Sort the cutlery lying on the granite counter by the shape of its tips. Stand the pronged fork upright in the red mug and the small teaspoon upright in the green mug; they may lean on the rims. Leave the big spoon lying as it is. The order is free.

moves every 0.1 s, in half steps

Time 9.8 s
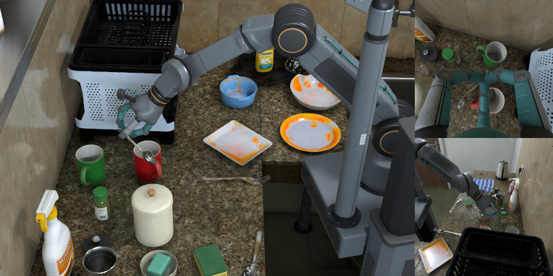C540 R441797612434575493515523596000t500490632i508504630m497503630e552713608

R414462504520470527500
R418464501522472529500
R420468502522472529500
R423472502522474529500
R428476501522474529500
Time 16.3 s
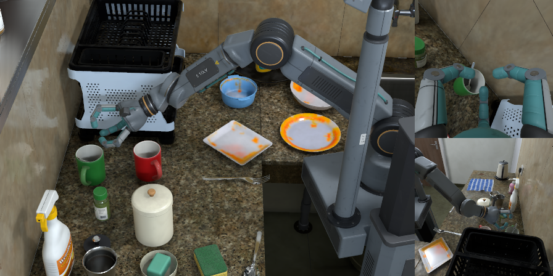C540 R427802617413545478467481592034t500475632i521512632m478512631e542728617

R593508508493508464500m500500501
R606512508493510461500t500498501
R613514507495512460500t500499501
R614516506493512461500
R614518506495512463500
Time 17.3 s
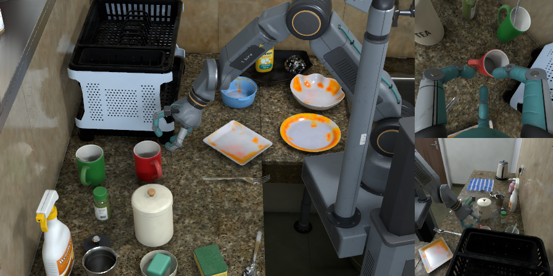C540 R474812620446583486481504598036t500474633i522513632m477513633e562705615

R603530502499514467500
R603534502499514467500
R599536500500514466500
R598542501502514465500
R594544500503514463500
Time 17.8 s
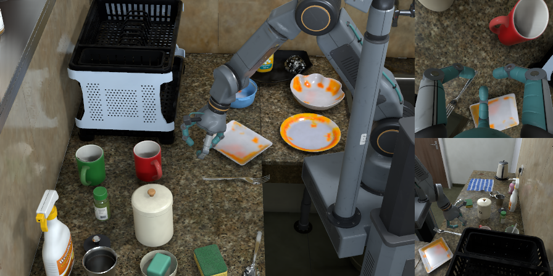C540 R496820620467594491493507599036t500474633i522513632m477513633e567701614

R588550499505514462500
R578554500506514461500
R562560500507512462500
R544558500507512465500
R526554499508510472500
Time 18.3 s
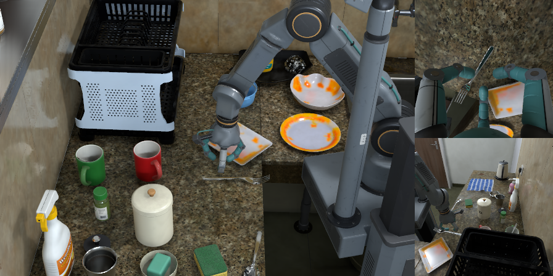C540 R512833620493600498504503600036t500474633i522513632m477513633e562705613

R511546501506506479500
R503530500504504489500
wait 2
R503498500
hold
R503500500
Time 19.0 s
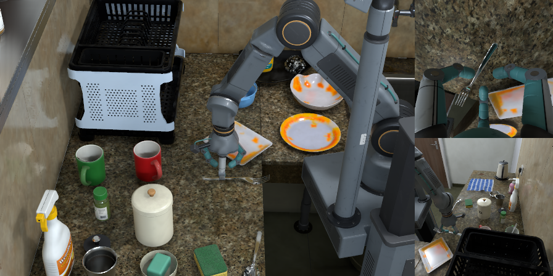C540 R512838620500600500506500600036t500474633i522513632m477513633e556710612

R501510502
R500522500
R500532500
R502534499
R503530500
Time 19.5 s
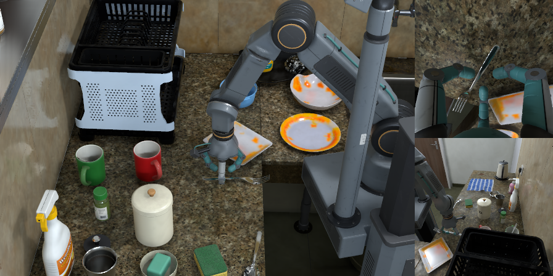C540 R512843620500600500506500600036t500474633i522513632m477513633e553713613

R503524500
R503518500
R503512500
R503506500
hold
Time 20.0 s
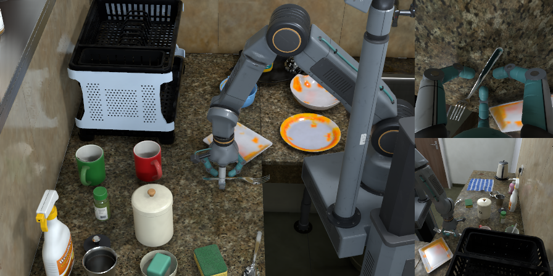C540 R513847620500600500506500600036t500474633i522513632m477513632e551716613

hold
Rt500505500i496498500m504498500
hold
R501500502500498500500i496498500m504498500
Rt500503500i496498500m504498500
Ri496498500m504498500
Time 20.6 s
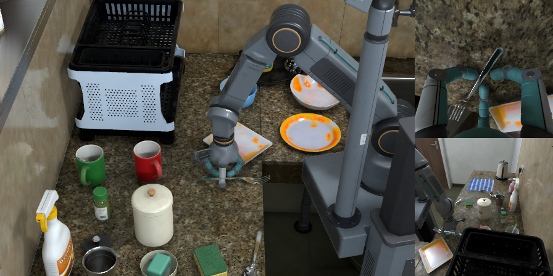C540 R513847620500600500506500600025t500480632i518510632m482510632e551716613

Rt500503500i496498500m504498500
Rt500503500i496498500m504498500
R500500500t500503500i496497500m504498500
Rt500504500m504498500
Ri496497501m504498501
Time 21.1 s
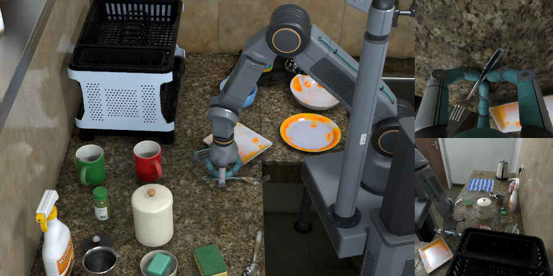C540 R512847620500600500506500600014t500484632i512508632m488507632e551716613

Rt500499501m504498501
Ri496497500m501499500
Ri496497500m499500500
Ri496497500
R503500500i496497500
Ri496497500
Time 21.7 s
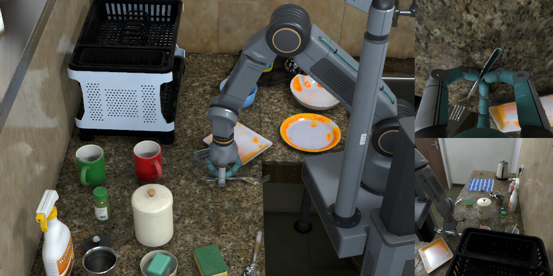C540 R512847620500600500506500600010t500483633i507505633m489507633e551716613

Rt500503499i497498498m503498498
R503500500t500509495i492494492m510494493
Rt500513491i487491486m516491487
Rt500513491i486490486m515491488
Rt500511494i488491489m512493490
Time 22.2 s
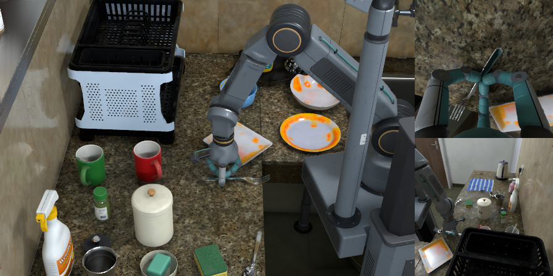C540 R512847620500600500506500600003t500486630i504504630m493505630e551716613

Rt500508496i491493492m509494493
Rt500506498i494495495m506496496
Rt500503500i497497498m503498499
Rt500502500i498497499m501499500
hold
R501496502
R503492500500502500500m502499499
R503482500500502503500
R501468502498500504500
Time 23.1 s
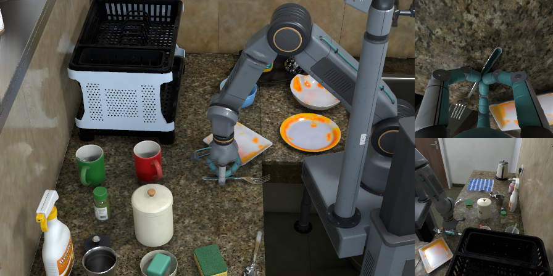C540 R513846620500600500506500600004t500485632i504504632m492505631e552715613

R495450504496498508500
R485430504494498515500t500503499i497497498m503498499
R474412503492496525500m503498498
R460400505490494532500
R447394508490494537500
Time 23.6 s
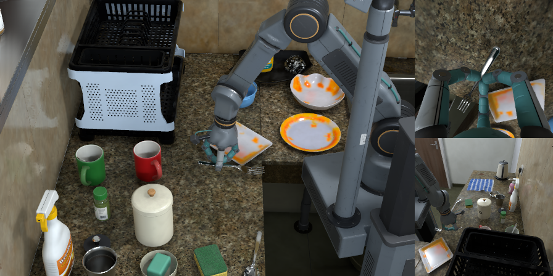C540 R508830620486599495504505600004t500485633i505503632m492504631e562705613

R437394509491494539500
R430398507492494540500
R427402507494492539500
R424404506495492541500
R421406506497492539500
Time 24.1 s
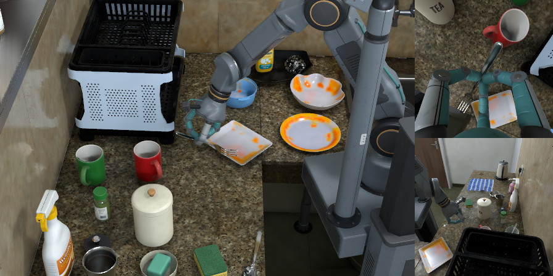C540 R491808622458590488496511599004t500485633i504503632m492504631e573698614

R417410504498494538500
R412416504498494538500
R406422503499494540500
R403428503501494538500
R399440504502494537500
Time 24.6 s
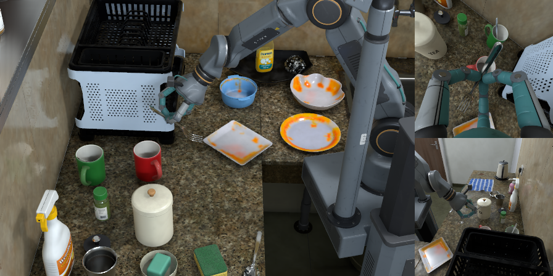C540 R470790622435574485488510599004t500485633i504503632m492504631e573697614

R395456502502494537500
R396474504504496536500
R403490503504496533500
R422504503505496527500
R443514501504496520500
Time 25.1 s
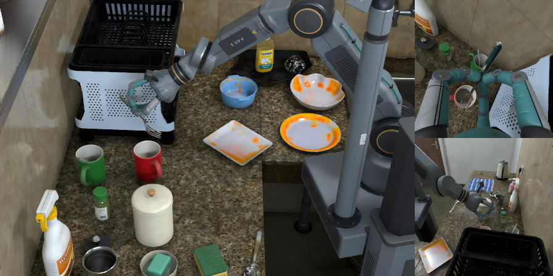C540 R448784623419556484482503598004t500485633i504503632m492504631e563705616

R467520501503498516500
R486520499502498512500
R497514500
hold
hold
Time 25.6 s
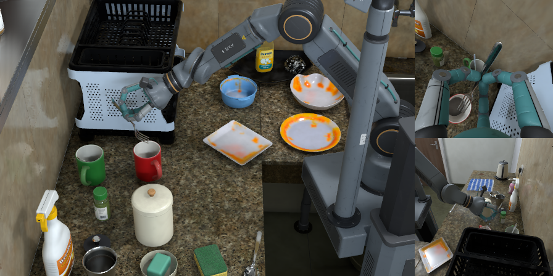C540 R443788622415550483481500598004t500485633i504503632m492504631e558709617

hold
R509516495
R515536490501500502500
R516560491
R513570497t500504498m504498498
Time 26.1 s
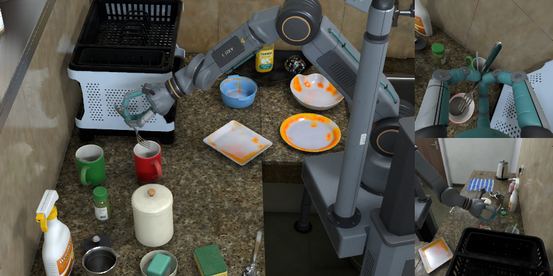C540 R445793621415550483481500598004t500485633i504503632m492504631e557711617

R511578501
R510576502
R507570502
R507558502
R506544500
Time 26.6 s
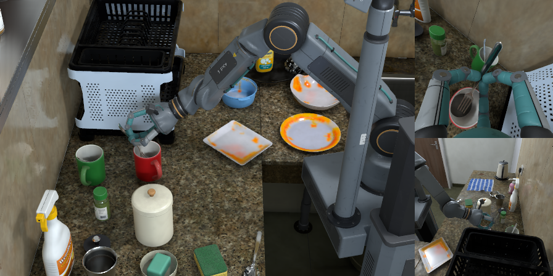C540 R446809621415550483481500598003t500486633i505503632m492504631e550719619

R506532500
R504522502
R504514502
hold
hold
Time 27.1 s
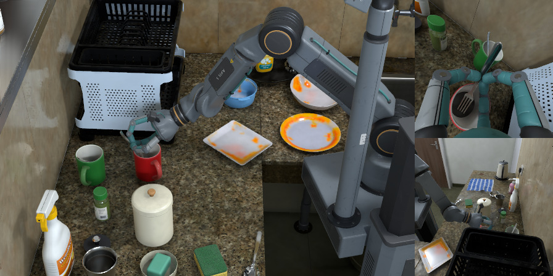C540 R447815622415550483481500598003t500486633i505503632m492504631e547722620

hold
R500496500
R500494500499500498500t500498499i503501500m498502500
R502492499t500489501i515508502m487508502
R504490499t500483502i519511501m480512502
R511484501t500485501i520511501m482510502
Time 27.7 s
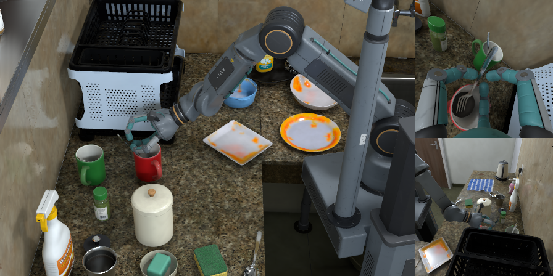C540 R447814622415550483481500598026t500476634i515509633m482510633e548721620

R522474505t500491500
R539454509i507504501
R553438510
R559428511
R556428510
